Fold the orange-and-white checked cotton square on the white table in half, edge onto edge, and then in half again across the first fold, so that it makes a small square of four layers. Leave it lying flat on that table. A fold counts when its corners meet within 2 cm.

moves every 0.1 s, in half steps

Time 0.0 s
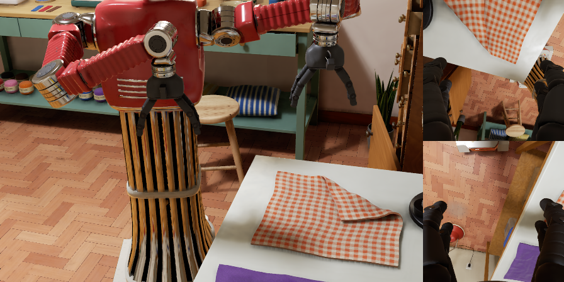C528 R463673585500600500600500498126t518426647i518574647m482574647r482426647e391647604 L562659590500600500400500502126t518574647i518426647m482426647r482574647e586619666

R500498503 L500498503
L497500500500498500500t500496500i500504500m500504500r500496500
L494506497500494500500t500493500i500507500m500507500r500492500
R500496500 L489518494500488500500t500490500i500510500m500510500r500490500e500510492
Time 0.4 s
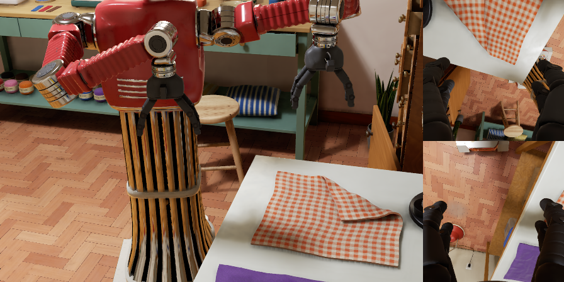C528 R463673585500600500600500498126t518426647i518574647m482574647r482426647e391647604 L562660589500600500400500501124t518570647i518430647m482430647r482570647e586619666

L480532491500480500500t500490500i500510500m500510500r500490500e500514489
L476542487500472500500t500491500i500504500m500504500r500496500
L470552484500464500500i500504500m500504500r500496500
L468560481500462500500t500503501i500506501m500506501r500494501e496512479
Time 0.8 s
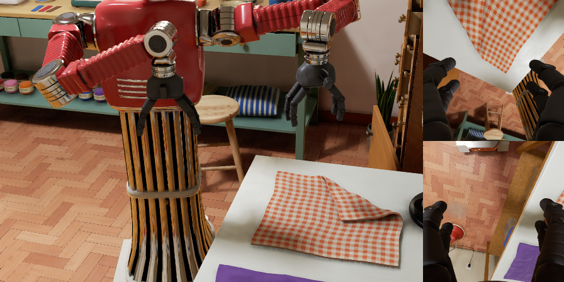C528 R463673585500600500600500498126t518426647i518574647m482574647r482426647e391647604 L557670586500600501402500481103t518558647i518439647m482439647r482561647e586620662

L469560483497462500500t500492502i500524501m500524501r500477501e497518480
L470562484499460501500t500502500i500501500m500501500r500499500e497520480
L470560484499460501500t500499499i500497499m500497499r500503499e495516477
L470560484500462500500i500490498m500490498r500510498
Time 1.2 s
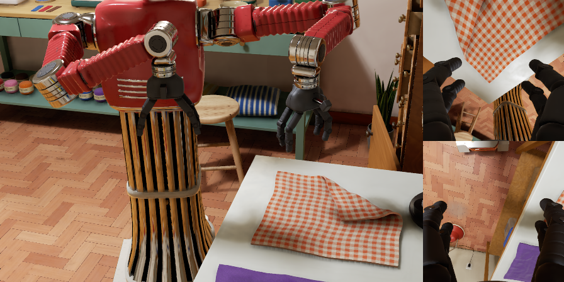C528 R463673585500600500600500498126t518426647i518574647m482574647r482426647e391647604 L550683582500600500412500453095t518558648i518447648m482447648r482553648e584624657

L472562486500462500500i500495499m500495499r500505499
L475562486497462500500
R500498503 L475562486497462500500
L476556487500462500500e490518473
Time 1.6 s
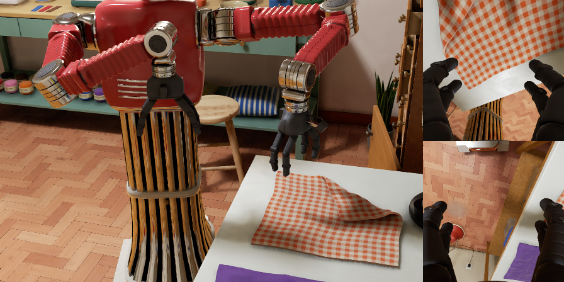C528 R463673585500600500600500498126t518426647i518574647m482574647r482426647e391647604 L544699578500600500431500428100t518558647i518442647m482442647r482558647e582626651

L476552487500460500500
L478550488499462501500
L482550490499464501500
L486556494500470500500
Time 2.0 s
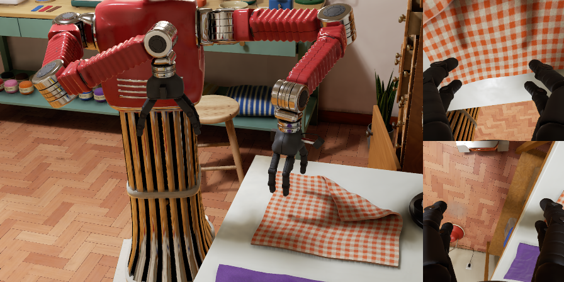C528 R463673585500600500600500498126t518426647i518574647m482574647r482426647e391647604 L539711576500600500454500411100t518558647i518442647m482442647r482558647e579629645

L490562496500482500500
L496554499
L499536501
L500518503
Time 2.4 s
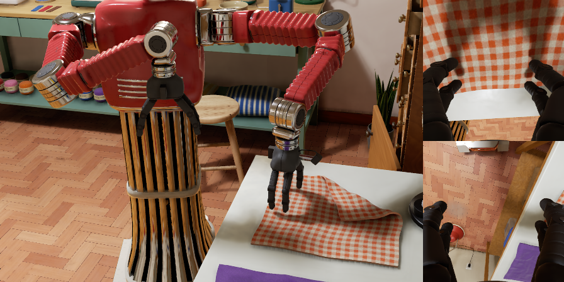C528 R463673585500600500600500498126t518426647i518574647m482574647r482426647e391647604 L538722575500600501458501409100t518558647i518442647m482442647r482558647e578633641

hold
hold
hold
hold
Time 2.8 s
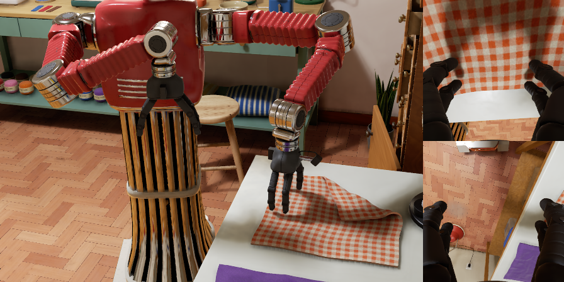C528 R463673585500600500600500498126t518426647i518574647m482574647r482426647e391647604 L538722575500600500458500409100t518558647i518442647m482442647r482558647e578633641

hold
L500494503500498500500
hold
hold
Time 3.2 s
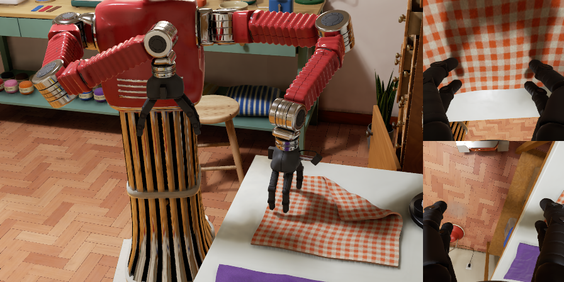C528 R463673585500600500600500498126t518426647i518574647m482574647r482426647e391647604 L538722575500600500459500409100t518558647i518442647m482442647r482558647e578633641

hold
hold
hold
L501500501
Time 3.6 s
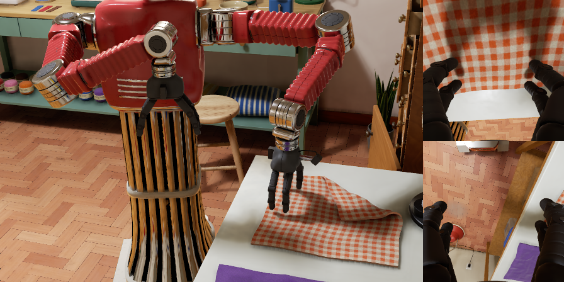C528 R463673585500600500600500498126t518426647i518574647m482574647r482426647e391647604 L538722575500600500459500409100t518558647i518442647m482442647r482558647e578633641

hold
L499502501
L499500501
L500500503
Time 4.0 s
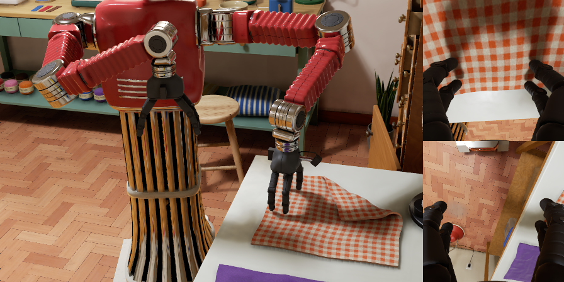C528 R463673585500600500600500498126t518426647i518574647m482574647r482426647e391647604 L538722575500600500459500409100t518558647i518442647m482442647r482558647e578633641

L501500501
hold
hold
hold
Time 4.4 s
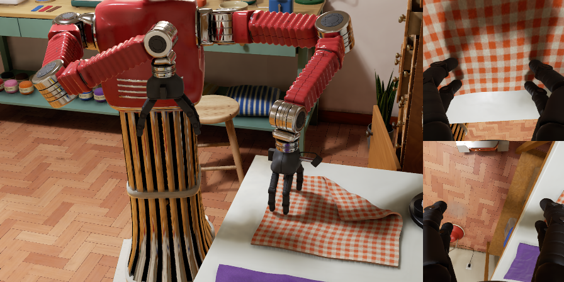C528 R463673585500600500600500498126t518426647i518574647m482574647r482426647e391647604 L538723575500600500459500409100t518558647i518442647m482442647r482558647e578633641

hold
L500498503
L500500503
L500502503
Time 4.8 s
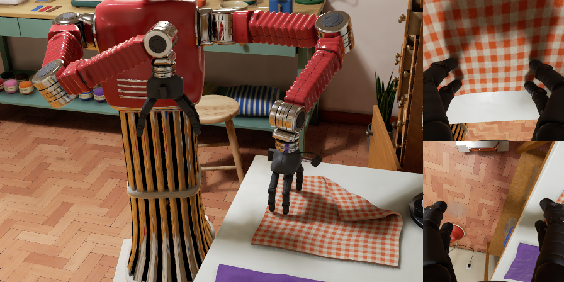C528 R463673585500600500600500498126t518426647i518574647m482574647r482426647e391647604 L538723575500600500459500409100t518558647i518442647m482442647r482558647e578633641

hold
L500498500
hold
hold
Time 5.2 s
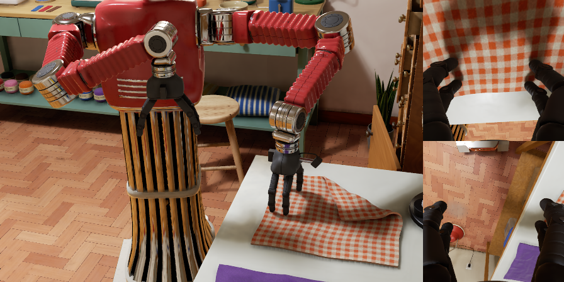C528 R463673585500600500600500498126t518426647i518574647m482574647r482426647e391647604 L538723575500600500459500409100t518558647i518442647m482442647r482558647e577634641

hold
hold
L500500503
hold
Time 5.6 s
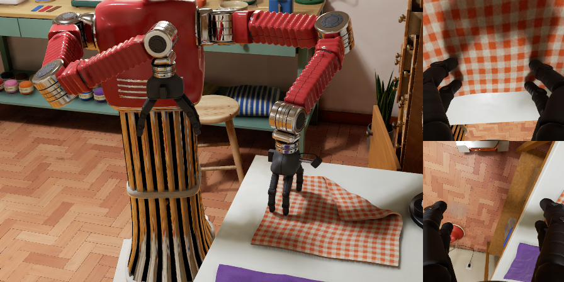C528 R463673585500600500600500498126t518426647i518574647m482574647r482426647e391647604 L538724575500600500459500409100t518558647i518442647m482442647r482558647e577634641

L500500503
L500500500
hold
hold
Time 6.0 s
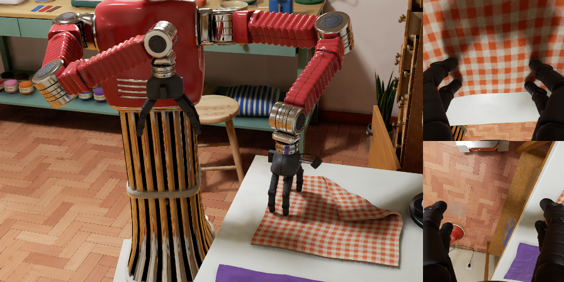C528 R463673585500600500600500498126t518426647i518574647m482574647r482426647e391647604 L538724575500600500459500409100t518558647i518442647m482442647r482558647e577634640

Lt500500499
hold
hold
L500500503
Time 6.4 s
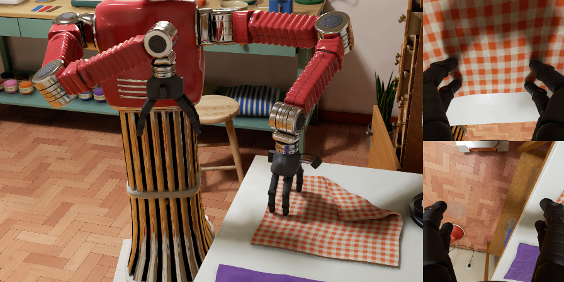C528 R463673585500600500600500498126t518426647i518574647m482574647r482426647e391647604 L538724575500600500459500409100t518558646i518442647m482442647r482558647e577634640

hold
hold
Lt500500501
L499500501
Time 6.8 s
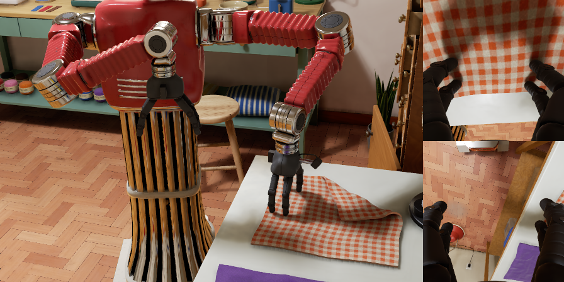C528 R463673585500600500600500498126t518426647i518574647m482574647r482426647e391647604 L538724575500600500459500409100t518558647i518442647m482442647r482558647e577634640

L496500501
L490500504
L484500507i500501500m500501500
L480500508
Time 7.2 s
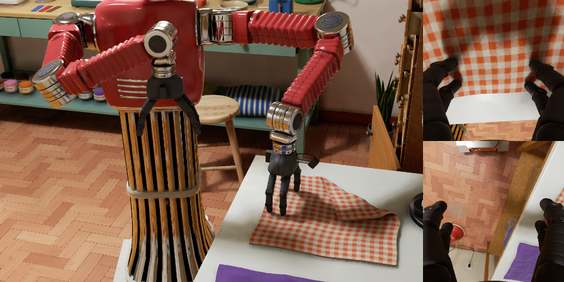C528 R463673585500600500600500498126t518426647i518574647m482574647r482426647e391647604 L536724576500600500459500409100t519558647i518442647m482442647r482558647e577634640

L476500510
L470500510
L466500511t500500499
L464500512
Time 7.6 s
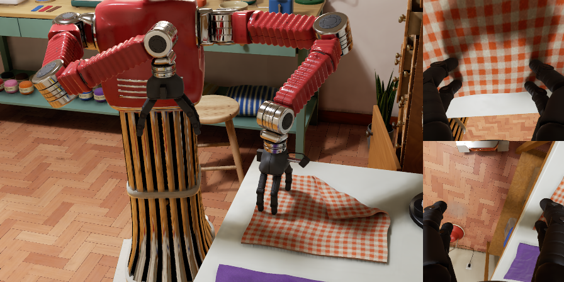C528 R463673585500600500600500498126t518426647i518574647m482574647r482426647e391647604 L530724578500600500459500409100t519558646i518442647m482442647r482558647e576634638

L463500514
L463500514
L464500512
L466500511
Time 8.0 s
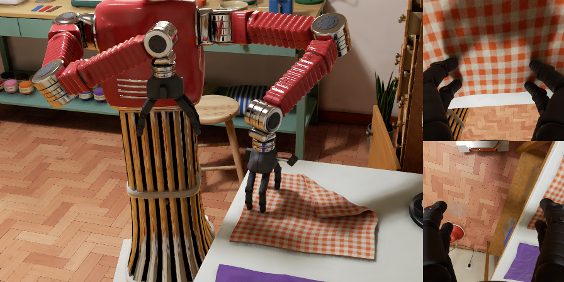C528 R463673585500600500600500498126t518426647i518574647m482574647r482426647e391647604 L523724580500600500459500409100t519558646i518442647m482442647r482558647e574633636

L469500511r500499500
L473500510t500500501
L477500508
L483502508m500499500
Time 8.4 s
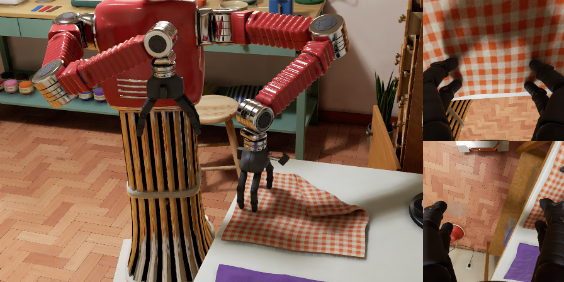C528 R463673585500600500600500498126t518426647i518574647m482574647r482426647e391647604 L519724581500600500459500409100t519558647i518442647m482442647r482558647e573633634

L487500507i500500499
L493500504
Li500499500
hold
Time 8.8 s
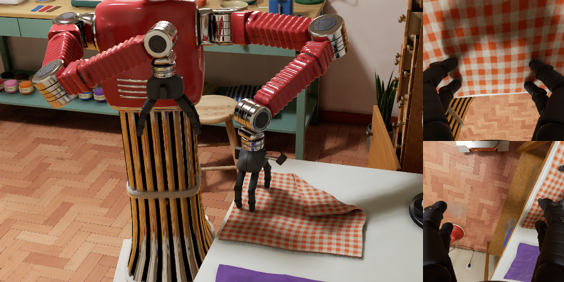C528 R463673585500600500600500498126t518426647i518574647m482574647r482426647e391647604 L517724581500600500459500409100t519558647i518442646m482442647r482557647e572633633

Lr500501500
Li500501501m500501500r500499500
L500494503t500496499i500505500m500504500r500496500
L501484501t500493500i500509500m500508500r500492500
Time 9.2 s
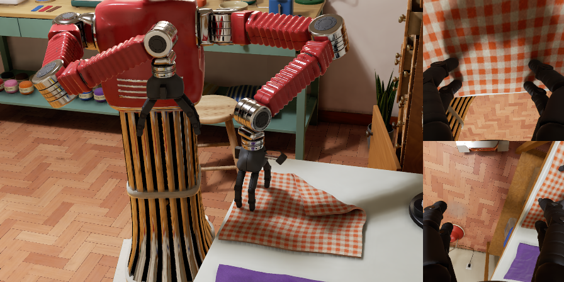C528 R463673585500600500600500498126t518426647i518574647m482574647r482426647e391647604 L517724582500600500459500409095t519556647i518444647m482444646r482555646e572633633

L510464499500502500500t500490500i500511500m500510500r500490500
L521442496500504500500t500491500i500511500m500511500r500489500
L530440490500514500500i500511500m500511500r500489500
L538450485500526500500t500495500i500512500m500511500r500488500
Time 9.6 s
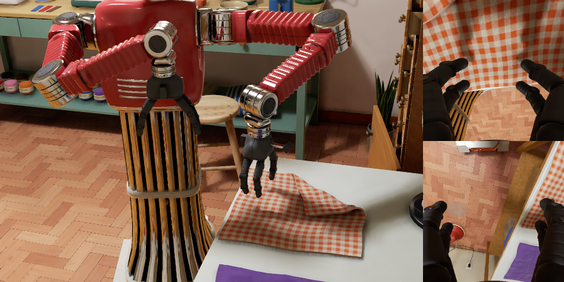C528 R463673585500600500600500498126t518426647i518574647m482574647r482426647e391647604 L522713580500600500453500412072t519546647i518458646m482457646r482542646e575631637

L540464483500536500500t500495500i500512500m500512500r500488500
L537474483500540500500t500493500i500512500m500512500r500488500
L536480482499540499500t500492500i500511500m500512500r500489500e504494507
L534484483499540499500t500491500i500505500m500505500r500495500e503494506
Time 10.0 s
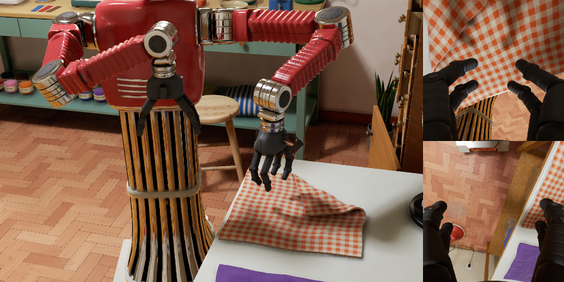C528 R463673585500600500600500498126t518426647i518574647m482574647r482426647e391647604 L529709576500600500432500427052t519538647i518470647m482469647r482530647e577630640

L536488485500540500500t500490500i500504500m500505500r500496500e504498507
L540492483500540500500t500499500i500501500m500501500r500499500e506502509
L541494482500540500500t500488497i500520494m500520494r500480494
L541498482500538500500t500498500i500501500m500501500r500499500
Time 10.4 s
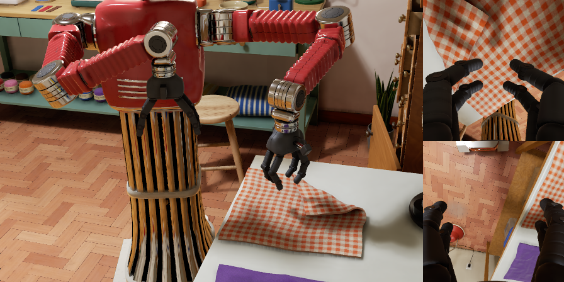C528 R463673585500600500600500498126t518426647i518574647m482574647r482426647e391647604 L538707572500600500412500453029t519527645i518482644m482481644r482518644e578630641

L543504481499538499500t500496500m500498501
L545508481499540499500
L545514481499540499500
L545516481500540497500
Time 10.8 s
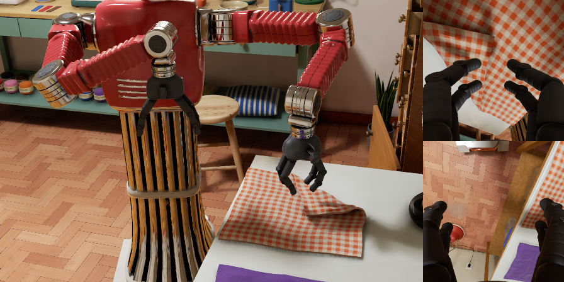C528 R463673585500600500600500498126t518426647i518574647m482574647r482426647e391647604 L548710567500600500402500480035t519526646i518475646m482475647r482526646e578631642

L541518482500536497500
L536518485500530497500
L527516490499522499500
L520510495500516500500
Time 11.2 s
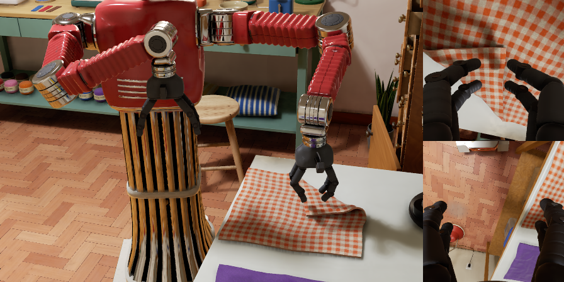C528 R463673585500600500600500498126t518426647i518574647m482574647r482426647e391647604 L555714564502600500400502500036t519526646i518474646m482474647r482526646e577634640

L510502499500508500500
L503500500
hold
hold
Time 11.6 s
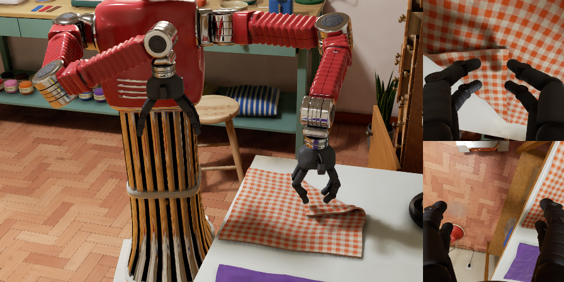C528 R463673585500600500600500498126t518426647i518574647m482574647r482426647e391647604 L556715564502600500400502502036t519526646i518474646m482474647r482526646e577634640

hold
L497502503
L494510506500498500500
L491520508500496500500
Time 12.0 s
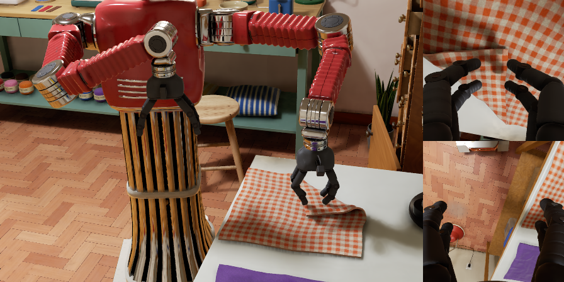C528 R463673585500600500600500498126t518426647i518574647m482574647r482426647e391647604 L555717564502600500400502501036t519526646i518474646m482474647r482526646e577634640

L489526508500494500500e499504499
L490522507e497498497
L494514506499498501500e500502500
L497506503
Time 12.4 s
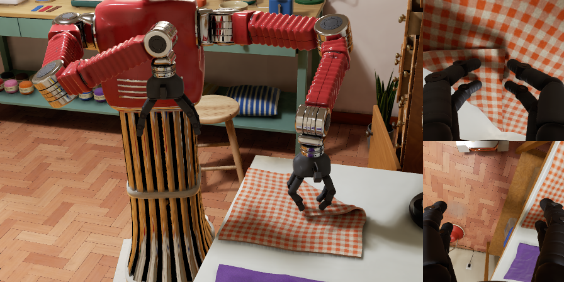C528 R463673585500600500600500498126t518426647i518574647m482574647r482426647e391647604 L553722566501600500400501499036t519526646i518474646m482474647r482526646e577635639

L500500503500498500500
L499496501
hold
hold
hold
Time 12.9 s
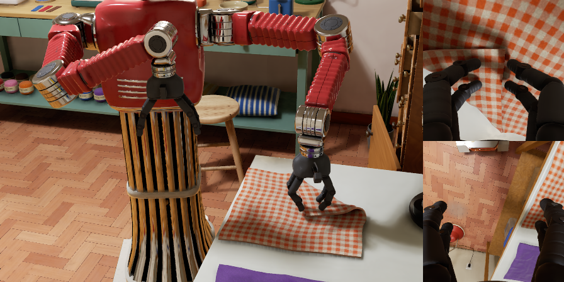C528 R463673585500600500600500498126t518426647i518574647m482574647r482426647e391647604 L553722566502600500400502498036t519526646i518474646m482474647r482526646e577635639

L500498503
L500500503
L501500501
L500500500
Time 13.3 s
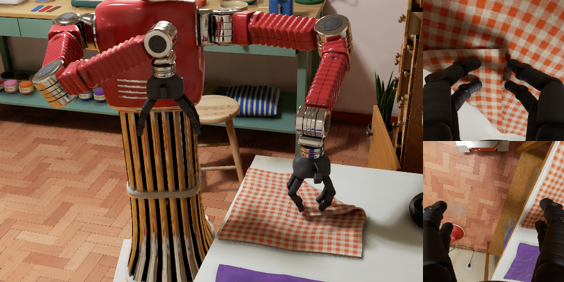C528 R463673585500600500600500498126t518426647i518574647m482574647r482426647e391647604 L553722566501600500400501498036t519526646i518474646m482474647r482526646e577635639

L499500501
hold
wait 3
L501498501
L501500501
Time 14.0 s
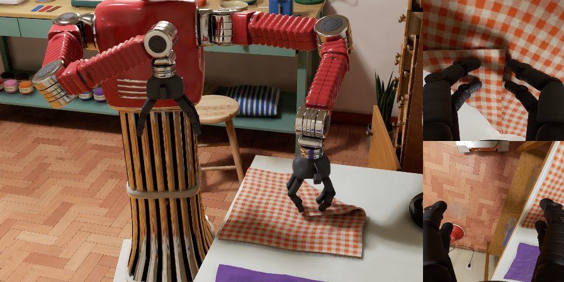C528 R463673585500600500600500498126t518426647i518574647m482574647r482426647e391647604 L553723566502600500400502498036t519526646i518474646m482474647r482526646e577636639

hold
hold
hold
L499500501m500499500
hold
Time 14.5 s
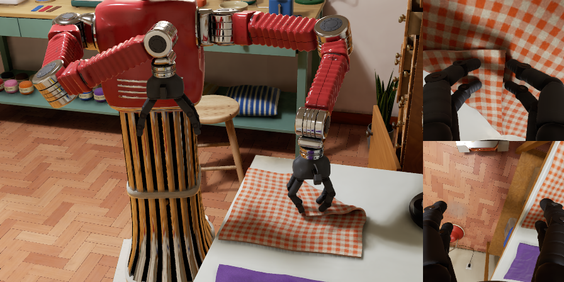C528 R463673585500600500600500498126t518426647i518574647m482574647r482426647e391647604 L553723566502600500400502498036t519526646i518474646m482474647r482526646e577636639

hold
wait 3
L504498501t500498500i500503500m500503500r500497500
L507498501t500496500i500505500m500505500r500495500
L507498501
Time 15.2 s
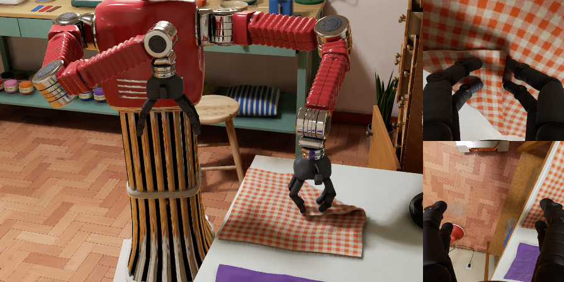C528 R463673585500600500600500498126t518426647i518574647m482574647r482426647e391647604 L554723566502600500400502498030t519523646i518477646m482477646r482523646e577636639

L507498501t500496500i500505500m500504500r500495500
L507498501t500496500i500505500m500504500r500495500
L507498501m500504500r500495500
L506498503t500496500i500504500m500504500r500495500
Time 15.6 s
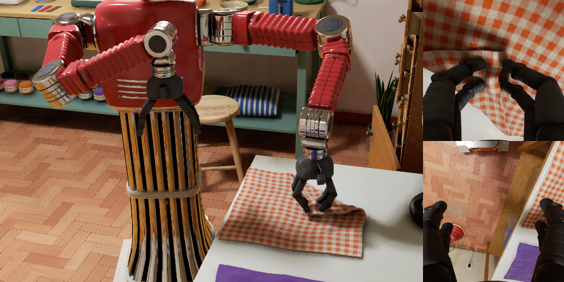C528 R463673585500600500600500498126t518426647i518574647m482574647r482426647e391647604 L555723566502600500400502498021t519519646i518482646m482481646r482518647e577636639

L506498503t500496500i500504500m500504500r500495500
L507498501i500504500m500504500r500494499
L507498501t500496500i500504500m500504500r500494499
L507500501t500496500i500504500m500504500r500493499
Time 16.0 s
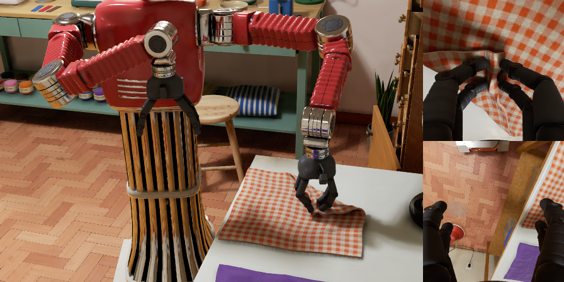C528 R463673585500600500600500498126t518426647i518574647m482574647r482426647e391647604 L557723566502600500400502498012t519514646i518487646m482485646r482515647e577636640

L507500501t500496500i500504500m500504500
Lt500496500i500504500m500505500r500494499
L504498501t500496500i500504500m500504500r500495500
Lt500495500i500504500m500505500r500495500
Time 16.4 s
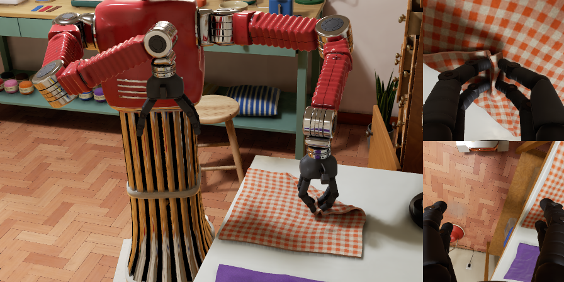C528 R463673585500600500600500498126t518426647i518574647m482574647r482426647e391647604 L558723566501600500400501498007t519512647i518489647m482488647r482510647e577636640

Lt500494500i500505500m500505500r500494500
Lt500498499i500506499m500506499r500493499
Lt500499499i500502499m500507499r500492499
Lt500496499i500503499m500503499r500496498
Lt500491497i500508497m500510496r500489495
Rt500502500i500499500m500499500r500501500 Lt500487495i500515493m500516492r500483491
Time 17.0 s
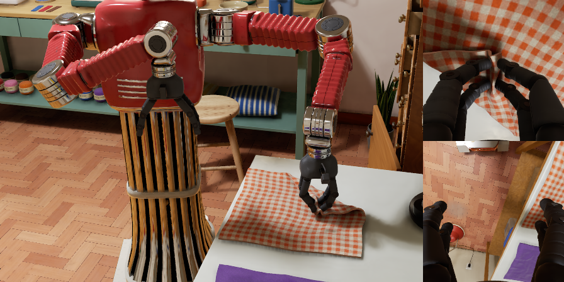C528 R463673585500600500600500498126t518426647i518574647m482574647r482426647e391647604 L558723566501600500400501498005t519511648i518490647m482489648r482509648e578636640

R507496504499496499500t500505500i500495500m500495500r500505500 L503496503499496501500t500485493i500519491m500520490r500479489
R517496509496492499500t500508500i500492500m500492500r500508500e503484500 L507488507499492501500
R534498517493486496500t500510500i500490500m500490500r500510500e504466499 L513474513497484506500t500487494
R548498526492480494500t500510500i500490500m500490500r500510500e506456500 L517464517497476508500
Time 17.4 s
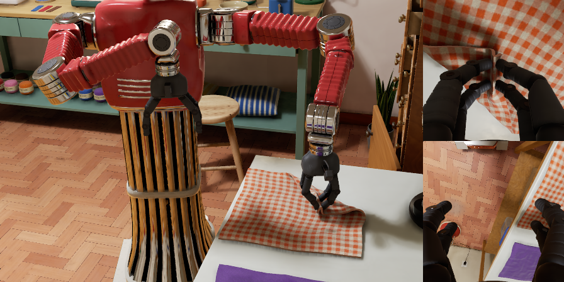C528 R467673586501600497600499503114t518435647i518565647m482565647r482435647e391644604 L559720567500600499400500492002t518509647i518491647m482490647r482508648e579635643

R562502532489472491500t500508500i500490500m500490500r500510500e516456502 L522462520497468511500
R570504535486468491500t500506500i500489500m500489500r500511500e527470505 L522466520497466514500
R572508536486466491500t500505500i500489500m500489500r500511500e534492506 L525476523497466514500
R572512536485464490500t500505500i500489500m500489500r500511500 L528484523497464514500
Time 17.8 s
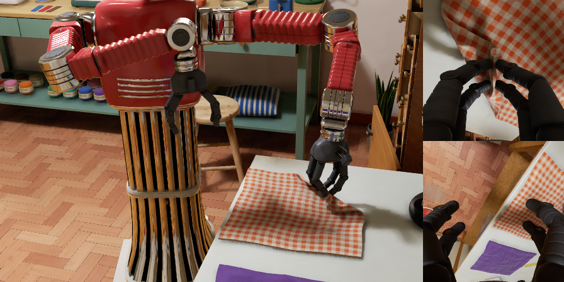C528 R479674592507599490597495523094t518444647i518554647m482554647r482446647e397637605 L563714570492600496405491471002t518509647i518491647m482490647r482508648e584635652

R569516536486466489500t500507500i500489500m500489500r500511500 L528490526498466516500
R566520533486466489500t500508500i500489500m500489500r500511500 L528490526500466514500
R566524533485464490500t500508500i500489500m500489500r500511500 L528492526500464514500
R563526533485466490500t500508500i500489500m500489500r500511500 L528494523500466514500
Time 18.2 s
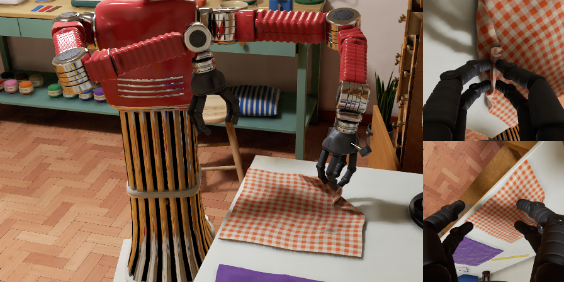C528 R496679600520596482586492551069t518454647i518539647m482539647r482461647e405640606 L570712576482598491419480445002t518509647i518491646m482490647r482508648e588637661

R560530533485466490500t500508500i500488500m500488500r500512500 L527500524501466516500
R555534530486466491500t500509500i500494500m500494500r500506500 L527504524503466514500
R552536527487466490500t500509500i500494500m500494500r500506500 L525508523503466514500
R549540527486466489500t500510499 L525510523504466513500
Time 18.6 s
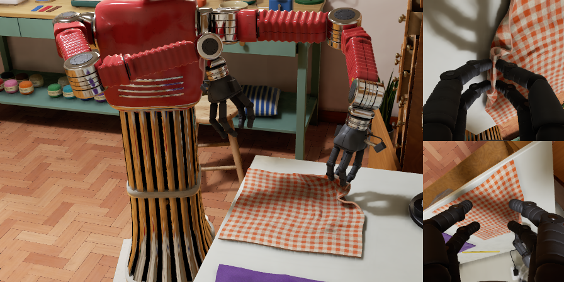C528 R509687606531593479569493572049t518464647i518529647m482529647r482471647e410644608 L575714581474596487438473426002t518509647i518491646m482490647r482508648e590639669

R546544527483466488500t500502499i500497499m500497499r500503499 L527514524507464513500
R542548526485466490500t500509498i500486496m500486496r500514496 L528518526507466513500
R538560524485464490500t500501501i500499500m500499500r500501500e504550507 L534522529508468509500
R531570520485466490500t500504501e499558507 L536522532508472506500
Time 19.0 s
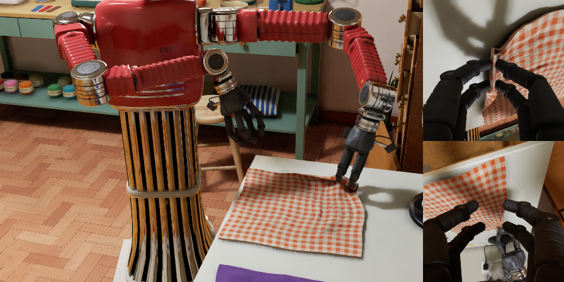C528 R519698611543587478548498588032t518473646i518520645m482520645r482480645e413652610 L581718586470594484461473412001t518509647i518491646m482490647r482508648e591641674

R524570516489472491500 L528518526506480503500
R518566513490476493500t500502500 L521512519504486501500
R511546509492482494500 L510504510
R504528504494488497500
